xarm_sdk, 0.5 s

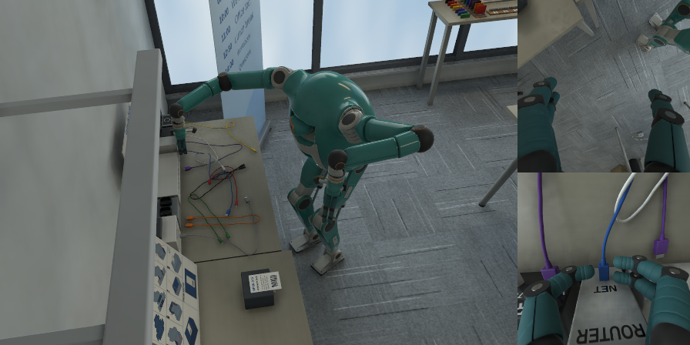R 546 -455 790, 5 6 -100, 43 90 8, 23, tips 0 -20 130, 12 20 130, -12 19 130. L 332 422 995, 1 1 -100, -86 -51 -1, 126, tips 0 75 145, 12 -74 147, -12 -74 147. Base. Camera 1191 1276 2312, -39 -62 -69, -82 57 -5
right.set_servo_cartesian([546.4, -455.1, 789.6, 175.5, 1.0, 154.6])
right.set_gripper_position(154)
right.move_thumb(0.0, -20.4, 129.5)
right.move_index(11.5, 19.8, 130.4)
right.move_middle(-11.5, 19.2, 130.5)
left.set_servo_cartesian([331.6, 422.4, 994.9, -179.4, 0.0, -59.5])
left.set_gripper_position(850)
left.move_thumb(0.0, 75.1, 145.4)
left.move_index(11.5, -74.1, 146.5)
left.move_middle(-11.5, -74.1, 146.5)
base.move(0.0, 0.0, 0.0)

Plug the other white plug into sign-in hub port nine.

right.set_servo_cartesian([563.4, -383.6, 823.3, 179.4, 2.5, 157.0])
right.set_gripper_position(208)
right.move_thumb(0.0, -24.3, 129.8)
right.move_index(11.5, 23.6, 130.5)
right.move_middle(-11.5, 23.8, 130.5)
left.set_servo_cartesian([331.4, 422.6, 994.8, -179.4, 0.0, -59.5])
